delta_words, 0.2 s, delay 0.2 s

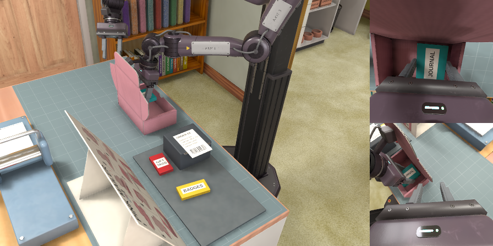R -253 670 1219, 0 78 -63, -100 3 4, 44. L -138 784 1124, -21 97 -14, -54 0 84, 74. Base. Camera 1711, 2 63 78, 100 -4 0

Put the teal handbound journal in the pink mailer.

R right 0 L right 1 down 46 tipaway 0 close 3 B500500500
